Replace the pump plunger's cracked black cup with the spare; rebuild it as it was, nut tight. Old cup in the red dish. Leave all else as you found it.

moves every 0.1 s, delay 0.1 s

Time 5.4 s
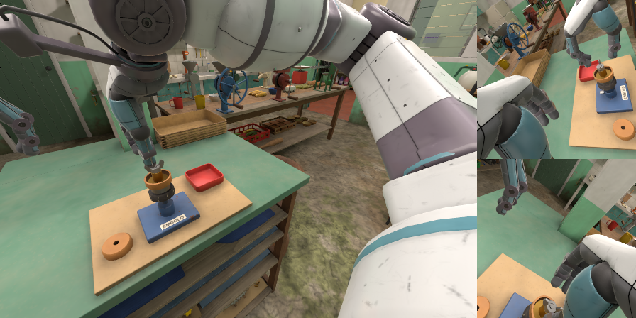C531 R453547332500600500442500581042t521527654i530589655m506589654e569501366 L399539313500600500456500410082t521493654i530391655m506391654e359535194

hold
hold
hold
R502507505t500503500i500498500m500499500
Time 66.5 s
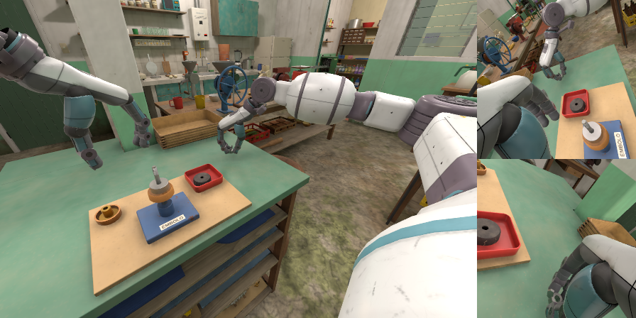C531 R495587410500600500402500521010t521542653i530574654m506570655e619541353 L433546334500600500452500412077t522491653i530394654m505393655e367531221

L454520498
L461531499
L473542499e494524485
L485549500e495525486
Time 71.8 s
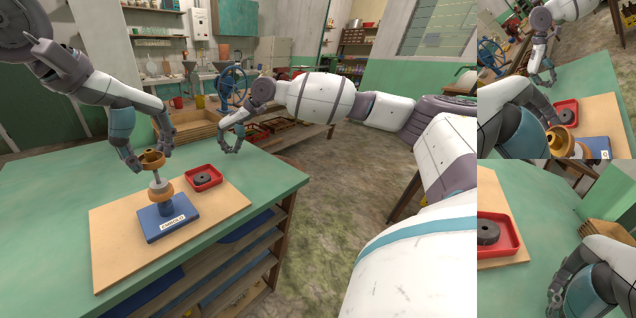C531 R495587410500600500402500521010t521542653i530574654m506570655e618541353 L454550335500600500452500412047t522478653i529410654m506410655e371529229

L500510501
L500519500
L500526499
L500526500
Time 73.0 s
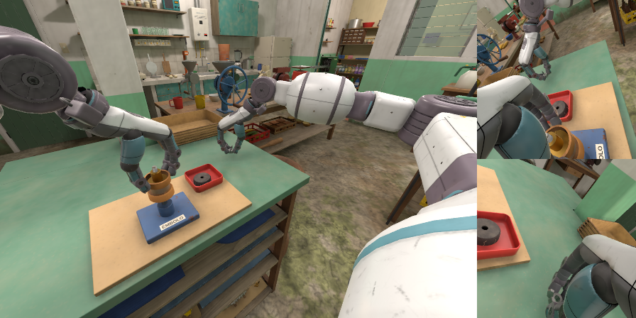C531 R495587410500600500402500521010t521542653i530574654m506570655e618541353 L454563335500600500452500412048t522479653i530410654m505410655e370537229

hold
Li500499500m500499500
Lt500501500i500499500m500499500
Lt500502500i500497500m500497500
Lt500506500i500492500m500491500
Lt500509500i500489500m500488500
Lt500506500i500492500m500492499
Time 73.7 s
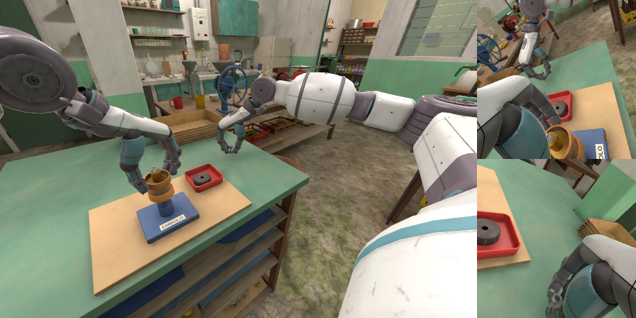C531 R495587410500600500402500521010t521542653i530574654m506570655e618541353 L454563335500600500452500412061t522484653i530403654m505402655e370537229

Lt500502500
hold
L500499500t500499500
L500494500
L500487500
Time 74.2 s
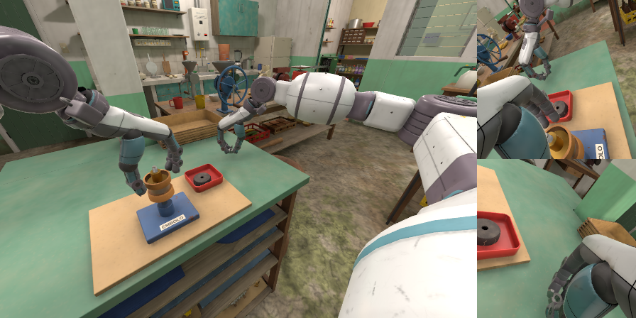C531 R495587410500600500402500521010t521542653i530574654m506570655e618541353 L454563335500600500452500412070t521488653i530397654m505397654e370536229

L500478500
R499499499 L499470499
R496494492 L492462495e500478495
R491487483 L482462488
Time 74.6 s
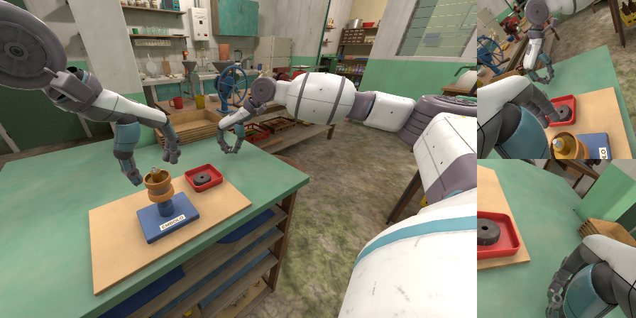C531 R494587410500600500402500521010t521542653i530574654m506570655e618541353 L454553335500600500452500412070t521487653i530397654m505397654e370530228

R485478471500499500500 L469472479
R480471462 L458486473
R477467458500499500500 L453495471e484508458
R477467457500499500500t502516495i499487496 L453497471e486507458
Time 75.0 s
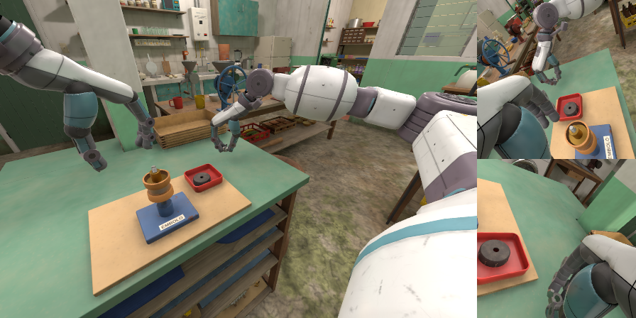C531 R487577397500600501402499520010t521542653i530574654m506570655e617538354 L439542326500600500452500412070t521487653i530397654m505397654e365530215

R478467457t502519494i499486495m500496499 L455497471e488506458
R479468458499498500500t503521492i499484494m500495498 L455497471e490508460
R477467457 L454497471e492507461
R477468457t503522493i500483494m501493498 L454498471e493509461
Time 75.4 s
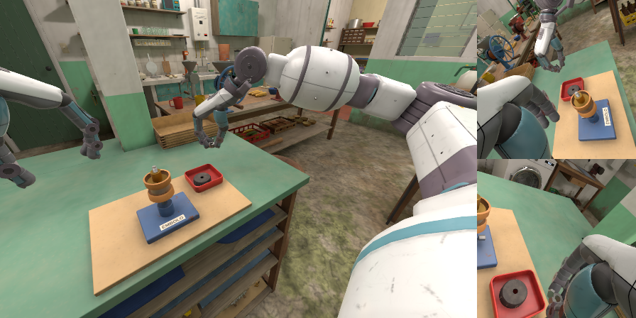C531 R478563379499600501402499518010t521542652i529574654m505570655e611532358 L420542314500600500452500412070t521487653i530397654m505397654e360533197

R477468457500499500500t503519494i500484494m501494498 L456497472e495507464
R477468457500498500500t503522493i500483494m501493498 L460497474e497505469
R476474455 L469497480e498504475
R476480454m500493497 L479499487e499502483
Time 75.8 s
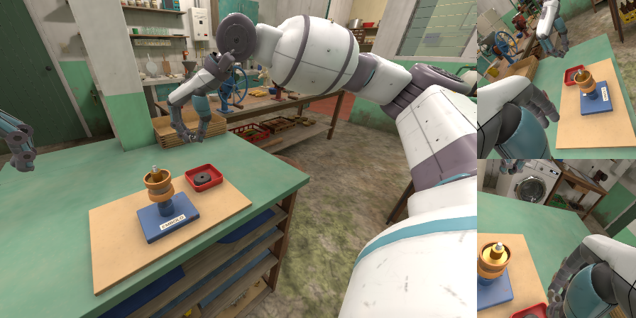C531 R468550361499600501401499517009t521542653i531573654m506570656e602522361 L402540302500600500452500412070t521487653i530397654m505397654e358536184

R476492454t504520494i498485495m500494497 L490500494
R477502457499499500500t504522492i498484493m500493496e474483507
R483509467i499483494e480491506 L500500501
R490512480m501494497
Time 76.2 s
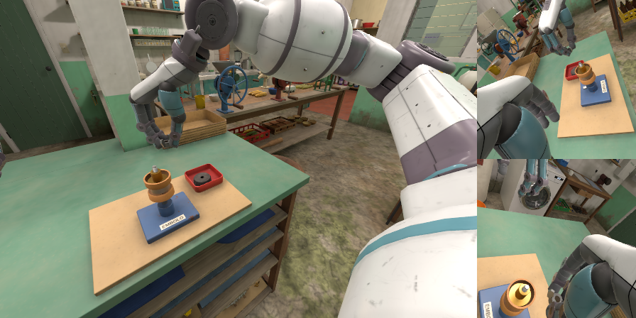C531 R457547342500600501401500516009t521542653i529574654m505569655e591515364 L398540300500600500452500412070t521487653i530397654m505397654e358536182

R496509491
Rt503516495i499487495m501496498 L501500500
Rt503515495
hold
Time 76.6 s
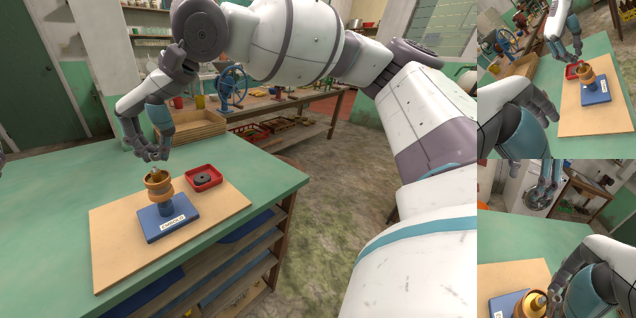C531 R456550339500600500401500516010t521542653i531573655m506570655e590515365 L398540300500600500452500412070t521487653i530397654m505397654e358536182

hold
R498501496
R497502492
R497503491
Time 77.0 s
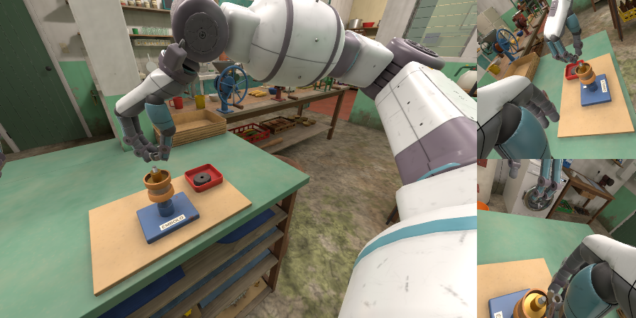C531 R455551338500600500401500516010t521541653i530573654m506570655e589514365 L398540300500600500453500412070t521487653i530397654m505397654e358536182

R497504493
R499504497
R500503499
R500503500
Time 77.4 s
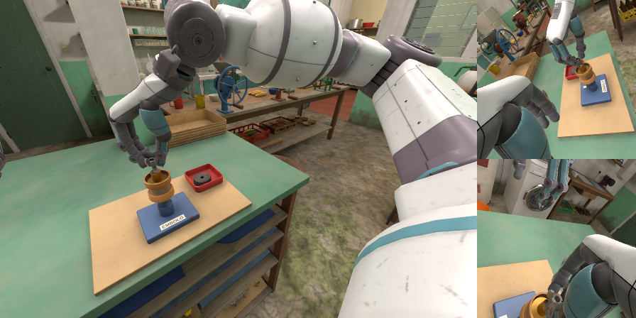C531 R454552335500600500401500516010t521541653i530573654m506570655e589514365 L398540300500600500453500412070t521487653i530397654m505397654e358536182

R500503500
R500504500
R500505500
R500505500
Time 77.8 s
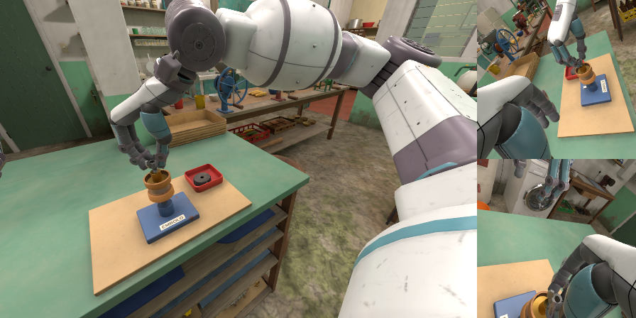C531 R454554335500600500401500516010t521541653i530573654m506570655e589514365 L398540300500600500453500412070t521487653i530397654m505397654e358536182

R500504500
R500503500
Rt504518495
Rm500496499
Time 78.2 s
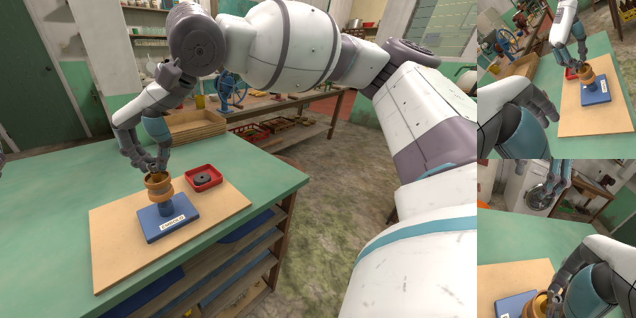C531 R454555335500600500401500516010t521541653i530573654m506569655e589515365 L398540300500600500453500412070t521487653i530397654m505397654e358536182

Rt504517495i499489496
Rt503513496i499492497m500497499
Rt501504499i500497499m500499499
Rt500499500i501500500m500501500
Ri500501500
Rm500501500
Rt500500499i500501500m500502500
Rt500497500i500503500m500504500
Rt500493500i500508500m501510500
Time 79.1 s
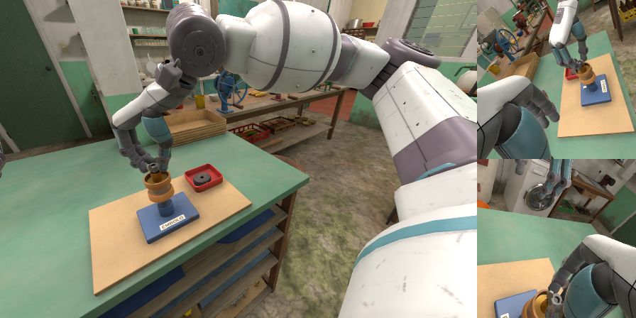C531 R454555335500600500401500516016t521538653i531575654m506572655e589515365 L398540300500600500453500412070t521487653i530397654m505397654e358536182

Rt501490500i499511500m500514500
Rt501490500i499512500m500514500
Rt500492500i500509500m500511500
Rt500496500m500506500
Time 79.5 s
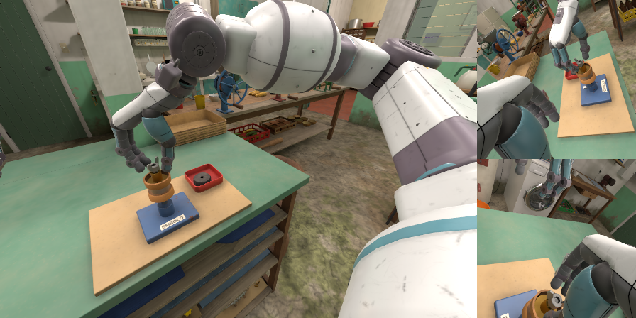C531 R454555335500600500401500516041t521527653i530589654m506588655e589515365 L398540300500600500453500412070t521487653i530397654m505397654e358536182

Rt500499500
hold
R499499500
R492497496
R483495492
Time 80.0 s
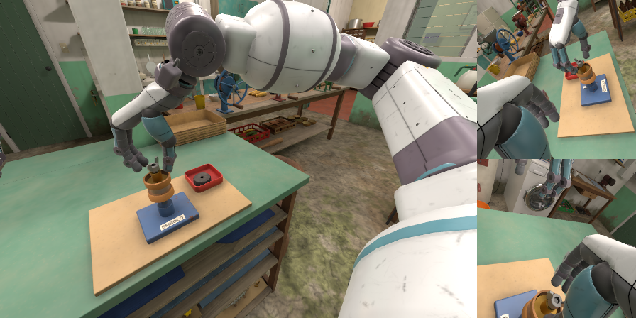C531 R453555335500600500401500516045t521526653i530591654m506591655e587514365 L398540300500600500453500412070t521487653i530397654m505397654e358536182

R477496489
R476498490500499500500e473489504
R477500499500498500500e477496505
R479501510500498500500
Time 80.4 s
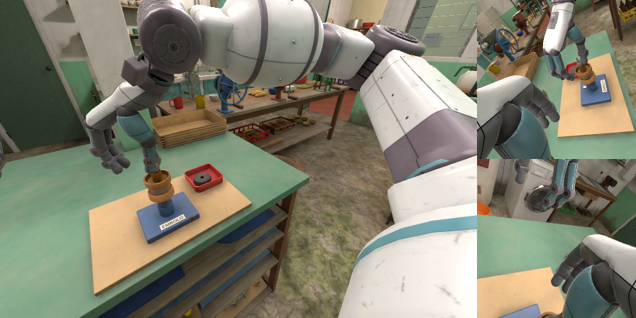C531 R444553332500600500401500514047t521523653i530591654m506591655e577509367 L398540300500600500453500412070t521487653i530397654m505397654e358536182

R487500520t500504500
R496500524500498501500
R508500522500498501500t498504500
R518501516500498500500
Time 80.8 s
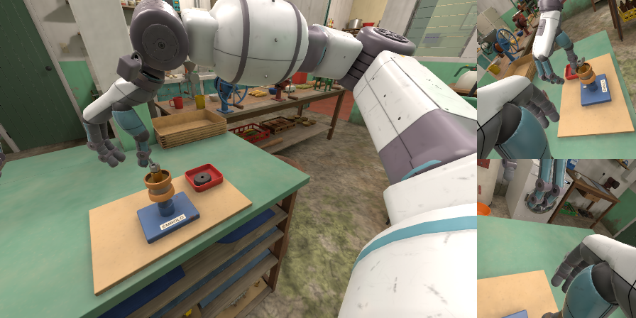C531 R441553340500600500401500512043t524528653i530591654m506591655e577510368 L398540300500600500453500412070t521487653i530397654m505397654e358536182

R524501506500498500500t497500500
R524501495500498500500t497498500
R518501484500498500500t498496500
R510500478500498500500t499495500e505502499
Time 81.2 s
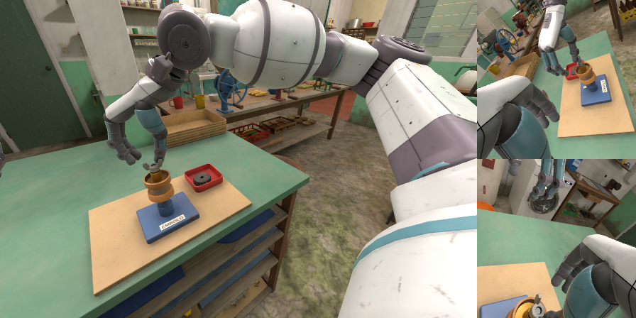C531 R450554339500600500400500509041t519529653i530591654m506591655e586513366 L398540300500600500452500412070t521487653i530397654m505397654e358536181

R498500476t501495500e491498502
R487501478500499500500t503497500e482491503
R478500487500498500500t504499501e475487503
R475500497500498500500t505502500e476491504
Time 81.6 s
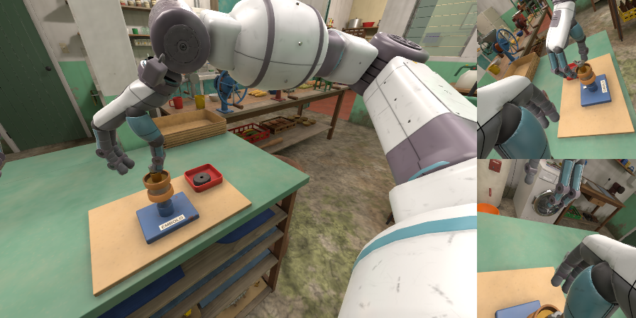C531 R446554331500600500400500507050t519521653i530591654m506591655e580511367 L398540300500600500452500412070t521487653i530397654m505397654e358536182

R478500510500498500500t504504500
R485501519t502506500
R496500524500499500500t499507500
R507500524500498501500
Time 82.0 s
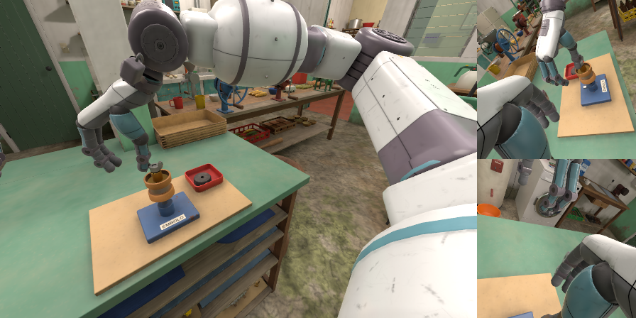C531 R440554337500600500400500505045t526525654i530591654m506591655e575510368 L398540300500600500453500412070t521487653i530397654m505397654e358536182

R517500517500498501500t496503499
R524501508500498500500t495500499
R524501495500498500500
R520501485500498500500t497496500
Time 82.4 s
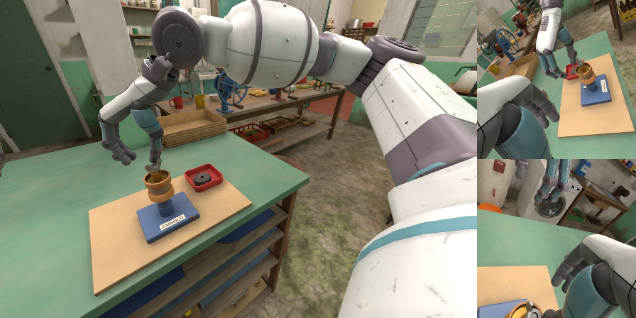C531 R448554340499600500400499502039t521531652i530591654m506591655e584514366 L398540300500600500453500412070t521487653i530397654m505397654e358536181

R510501477500498500500t499495501e504502499
R499500475t501495501e491499502
R487500479500498500500t503496501e481492503
R478501486
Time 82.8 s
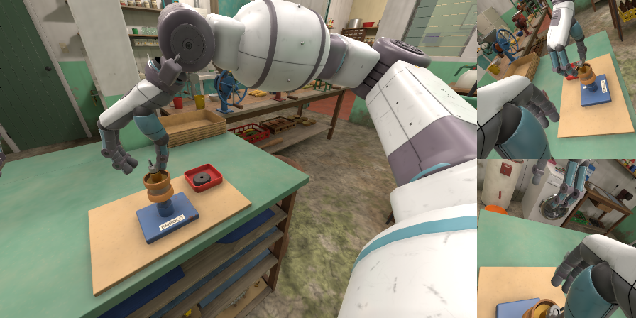C531 R449554332499600501400499499048t518523653i530591654m506591655e583513367 L398540300500600500452500412070t521487653i530397654m505397654e358536182

R475500498499498500500t504501500
R477501509t503505500
R484501519500498500500t501506500
R494500524t499507499
